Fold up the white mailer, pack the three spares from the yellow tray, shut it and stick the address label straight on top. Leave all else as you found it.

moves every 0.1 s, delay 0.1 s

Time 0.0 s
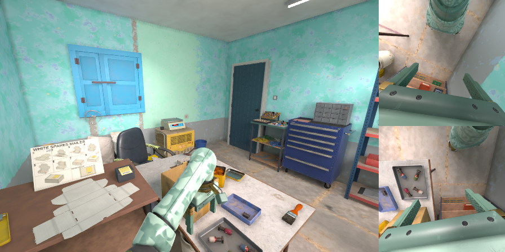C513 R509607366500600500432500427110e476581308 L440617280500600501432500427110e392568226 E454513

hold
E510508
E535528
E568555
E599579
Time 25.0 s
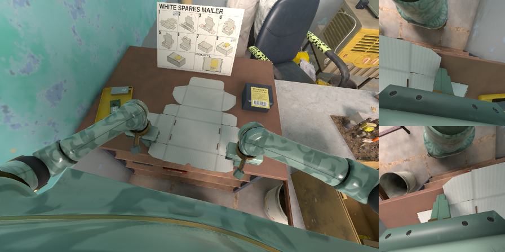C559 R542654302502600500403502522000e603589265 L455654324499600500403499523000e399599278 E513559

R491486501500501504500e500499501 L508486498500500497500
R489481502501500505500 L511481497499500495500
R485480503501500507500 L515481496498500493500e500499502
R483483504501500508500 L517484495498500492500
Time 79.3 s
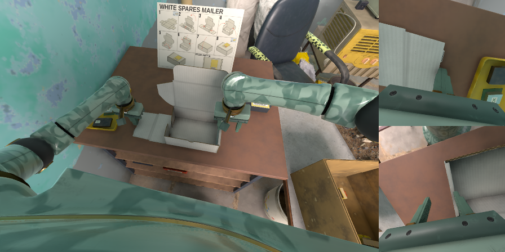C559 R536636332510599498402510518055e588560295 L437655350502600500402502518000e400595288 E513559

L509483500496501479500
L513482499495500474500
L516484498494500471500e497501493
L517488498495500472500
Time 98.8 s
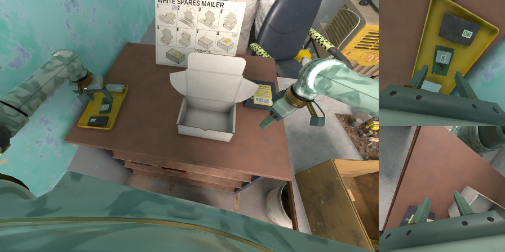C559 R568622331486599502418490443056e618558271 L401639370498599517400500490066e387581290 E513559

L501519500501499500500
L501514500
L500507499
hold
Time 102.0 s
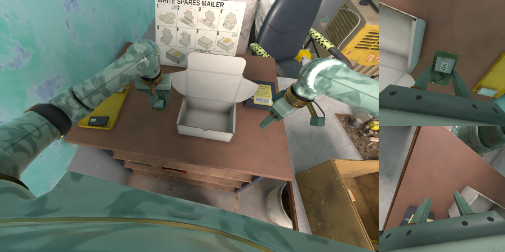C559 R568622330486599502418490443056e618558271 L476623356501599517400500506049e416587308 E513559

L560500487500504500500e547505510
L561500487501504500500e549503508
L561500487501504499500e550501505
L561500487500504499500e551498502
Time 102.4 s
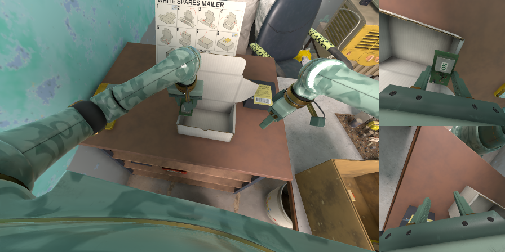C559 R568622330486599502418490443056e618558271 L502624351502598517401500512049e438588312 E513559

L560500487500504499500e551496500
L553500488500504499500
L541499491501503499500
L526499495
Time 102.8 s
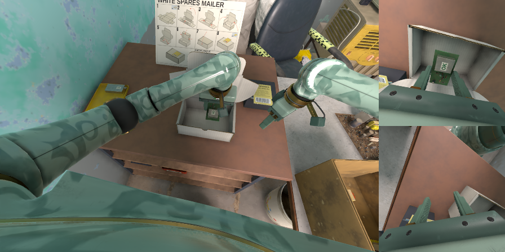C559 R568622330486599502418490443056e618558271 L525624346503598517401500517049e457586311 E513559

L511500498500501499500
hold
hold
hold
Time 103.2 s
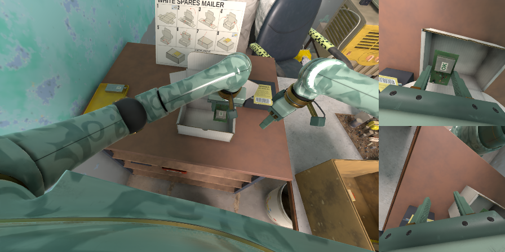C559 R568622330486599502418490443056e618558271 L528624346504598517402501518049e460585311 E513559

hold
L500515498
L501532497500500501500
L501544497
L500547498
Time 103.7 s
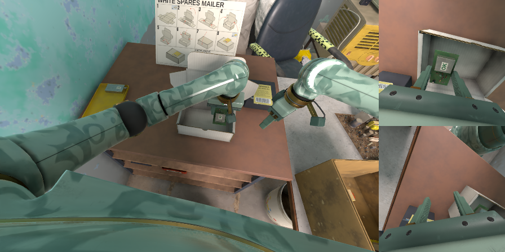C559 R568622330486599502418490443056e618558271 L529633345503599517402500518049e461588308 E513559

L499536500
L499521500
L499509500
hold
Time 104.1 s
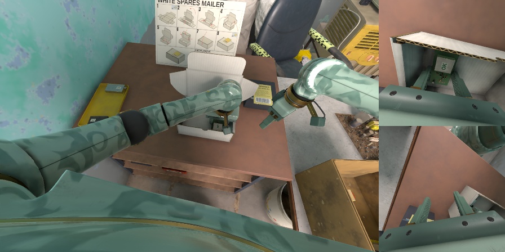C559 R568622330486599502418490443056e618558271 L528647345503599517402500518049e461591305 E513559

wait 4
L499500499
hold
hold
hold
L500501500500500500510
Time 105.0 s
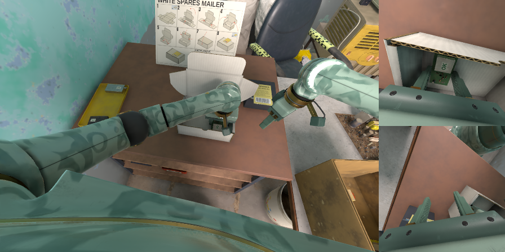C559 R568622330486599502418490443056e618558271 L528647345503598517402500518049e461591305 E513559

L500500500500500500509
hold
hold
L500496500
L499489500
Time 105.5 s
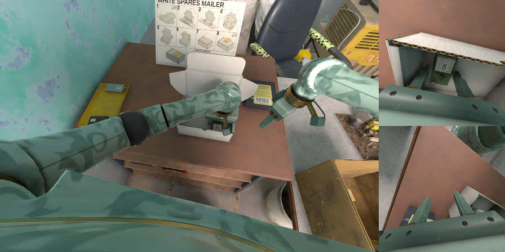C559 R568622330486599502418490443056e618558271 L528647345503598517402500518058e461591306 E513559

L499476500
L500463500
L499456500
L496454501
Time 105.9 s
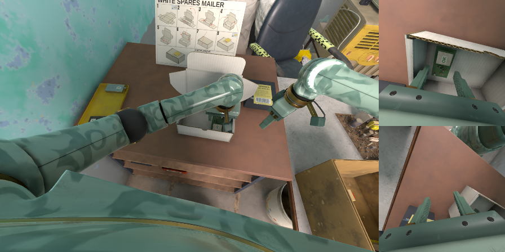C559 R568622330486599502418490443056e618558271 L528635345503598517402500518058e460589308 E513559

L482463506e485490513
L459479513e465497512
L442493518500499500500
L437500520
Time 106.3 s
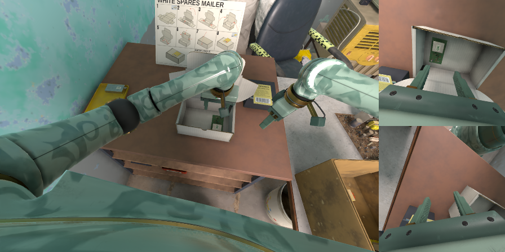C559 R568622330486599502418489443056e618558271 L516622349504598518402500518058e446587312 E513559

L437502521
L437502520
L437502520501499500500
L438502521e458498489
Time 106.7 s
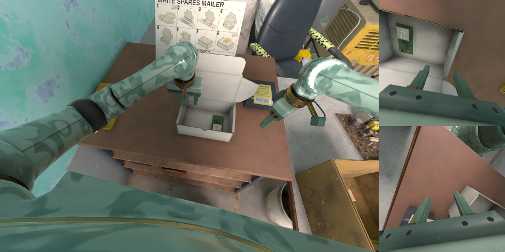C559 R568622330486599502418490443056e618558271 L488623358504598518402501517058e424587310 E513559

L438502522501499501500e462497488
L439502523501498501500
L439502525502498500500
L441501526502498500500
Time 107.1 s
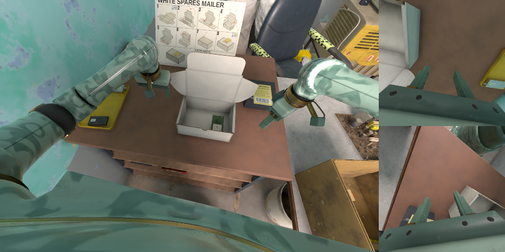C559 R568622330486599502418490443056e618558271 L461624367503598520401500515058e408585305 E513559

L440501526502498500500
L441501527503498500500
L440501528503497500500
L441501527503497500500
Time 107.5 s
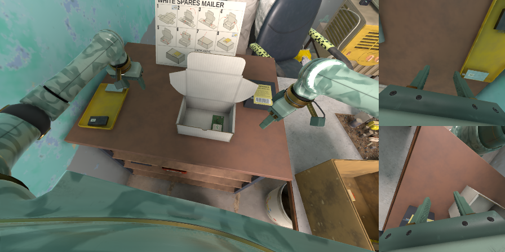C559 R568622330486599502418490443056e618558271 L435624379503597523401500512058e399580302 E513559

L440503527503498500500
L442507526503498500500
L455515520503498500500
L476525511
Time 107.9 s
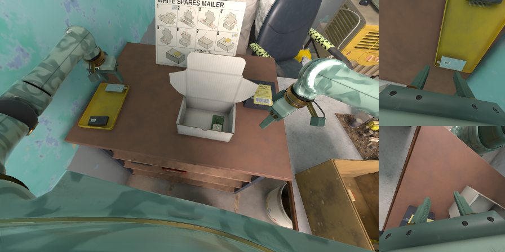C559 R568622330486599502418490443056e618558271 L409627390503596527400501509058e397577304 E513559

L493524504
L500512500
L502503499
hold
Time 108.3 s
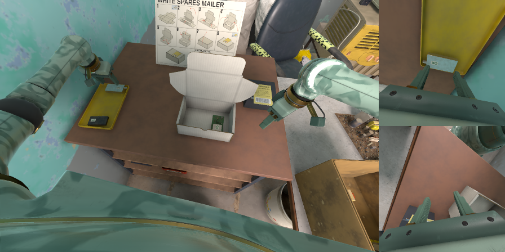C559 R568622330486599502418490443056e618558271 L405635392503596528400501509058e399578304 E513559

hold
hold
hold
L501499499
hold
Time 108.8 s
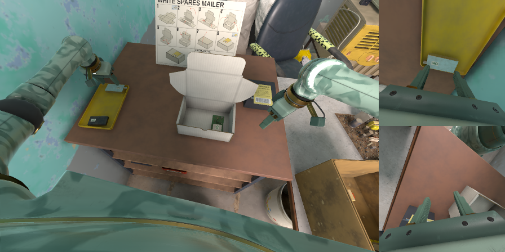C559 R568622330486599502418490443056e618558271 L406635392503596528400500509058e399579304 E513559

hold
L500500500
hold
L500499500500500500534
hold
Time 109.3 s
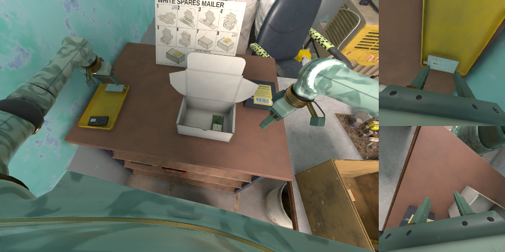C559 R568622330486599502418490443056e618558271 L406635392503596528400500509073e399579304 E513559

hold
hold
L500501499
L500508500
L500516500
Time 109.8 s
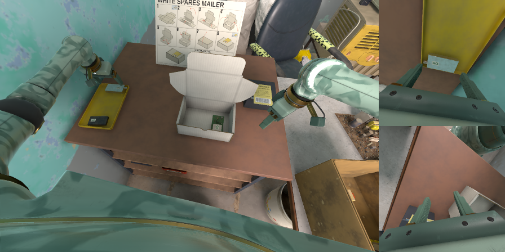C559 R568622330486599502418490443056e618558271 L406635392503596528400500509092e400579304 E513559

L500521500
L500521500
L500517500
L500513500
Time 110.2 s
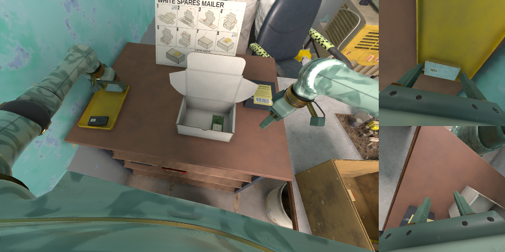C559 R568622330486599502418490443056e618558271 L406644392503596527400500509092e403581305 E513559

L500507499
hold
hold
L500501499500499500495
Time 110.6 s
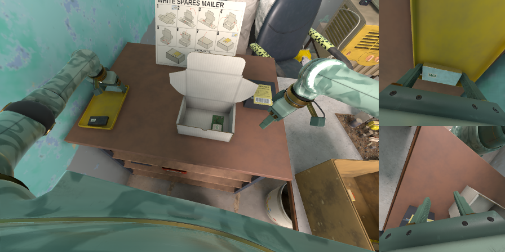C559 R568622331486599502418490443056e618558271 L406646392502596528400500509092e403581305 E513559

hold
L500501500500500500495
hold
L499501500499500500495
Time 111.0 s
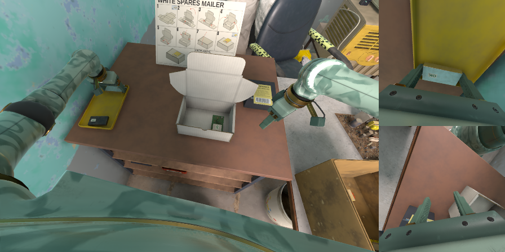C559 R568622331486599502418490443056e618558271 L406646392502596528400500508085e403582305 E513559

hold
L500499499
L500489499
L501474499
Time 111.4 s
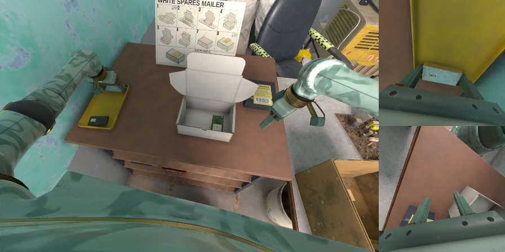C559 R568622330486599502418490443056e618558271 L406646392502596527400500508085e403581305 E513559

L502457499
L507448497
L521455489
L537469481500501499500
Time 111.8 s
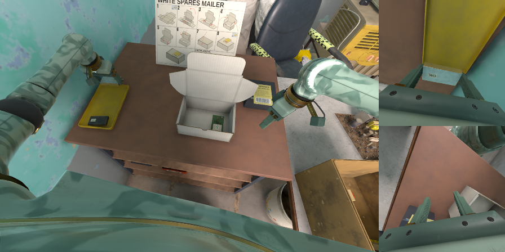C559 R568622331486599502418490443056e618558271 L408628391502596528400499508085e397577303 E513559

L548485476500502499500
L553496474
L555501473499502500500
L556501473499502500500
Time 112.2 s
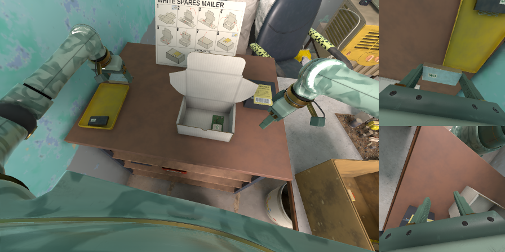C559 R568622330486599502418490443056e618558271 L429622381503596528400500510085e397581301 E513559

L555502473499502499500
L555502473499502499500e520514503
L555501474e525514505
L555501476500502500500e528512507
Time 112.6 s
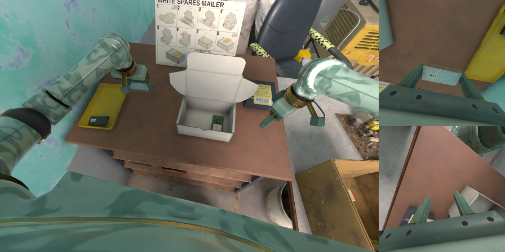C559 R568622330486599502418490443056e618558271 L453623370503596527401500513085e405586302 E513559

L556500478
L557500480500502500500
L557500482
L557501482500502499500
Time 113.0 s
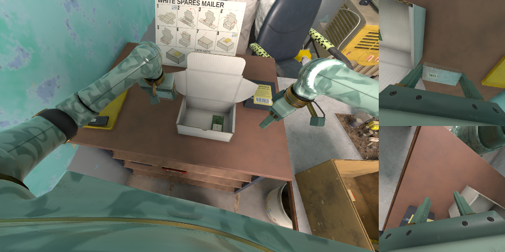C559 R568622331486599502418490443056e618558271 L478623361504596527401499515085e421590307 E513559

L557500482500502499500
L555499482500502499500
L545499486
L532500490500501500500
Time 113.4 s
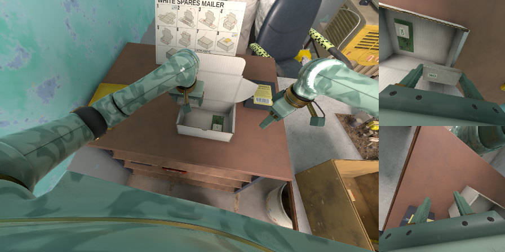C559 R568622330486599502418490443056e618558271 L502624354505596527402500517085e438591309 E513559

L515500494
L504499498
hold
hold
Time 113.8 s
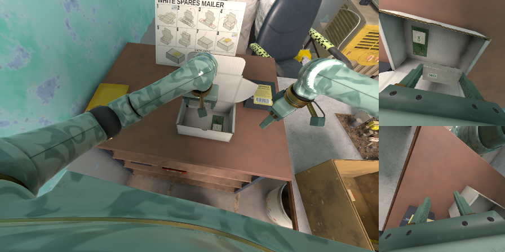C559 R568622331486599502418490443056e618558271 L508624352505596527402500518085e442591309 E513559

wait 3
L499500499
hold
L499499500
L499499500
hold
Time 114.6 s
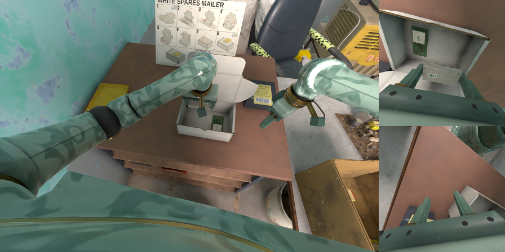C559 R568622330486599502418490443056e618558271 L508624353505596527402500518085e441591309 E513559

L500508499
L500524500
L500538499
L500546499
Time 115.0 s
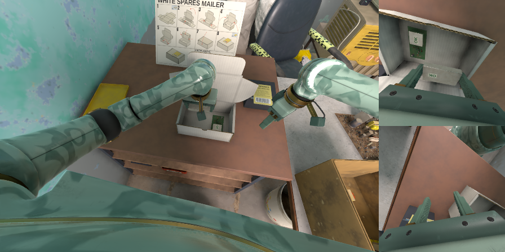C559 R568622330486599502418490443056e618558271 L508633353505596527402500518085e441594307 E513559

L500542499
L500528500
L500515499
hold
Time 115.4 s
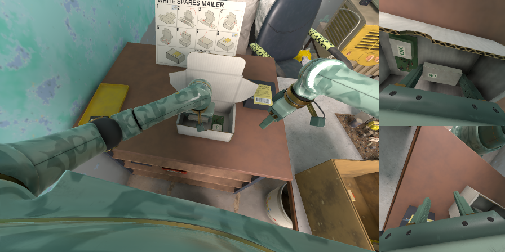C559 R568622330486599502418490443056e618558271 L508647353505596527402500518085e441597303 E513559

hold
hold
Le501504496
Le505508490
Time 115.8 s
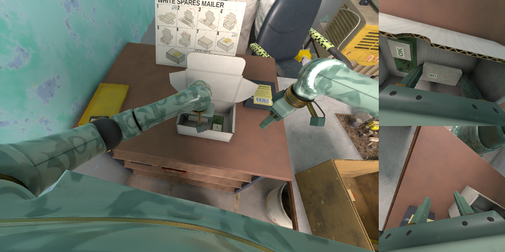C559 R568622330486599502418490443056e618558271 L508647353505596528402500518085e442597303 E513559

Le507510487
hold
hold
hold
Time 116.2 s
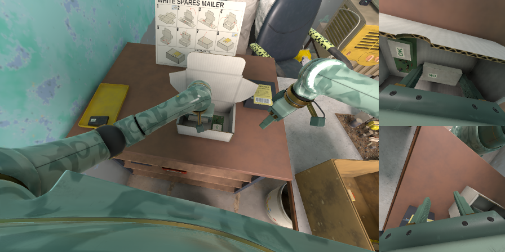C559 R568622331486599502418490443056e618558271 L508647353505596528402500518085e443600300 E513559

L500501500500500500518
hold
hold
hold
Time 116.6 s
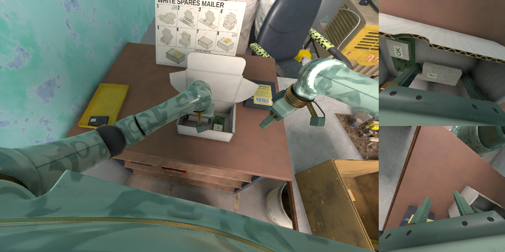C559 R568622331486599502418490443056e618558271 L508647353505596528402500518103e443600300 E513559

L500497500
L500489500
L499477500
L500465500
L499457500
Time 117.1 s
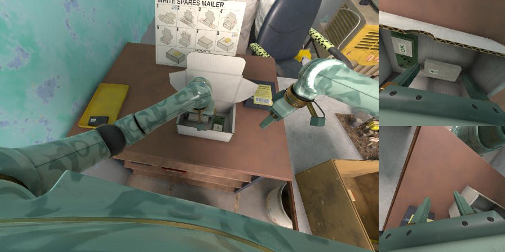C559 R568622330486599502418490443056e618558271 L508640352505596528402500518103e444599301 E513559

L496453500499500500500
L483462502498499500500
L460478505496498500500
L441491506494497501500
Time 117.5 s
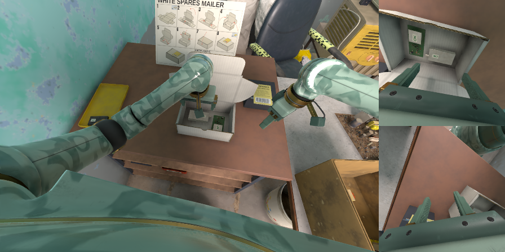C559 R568622331486599502418490443056e618558271 L502623353505596526402501517103e440597303 E513559

L434499505494497501500e456500495
L433503503494496501500e455499492
L433506501493496501500e454497490
L434509499493497501500e455496487
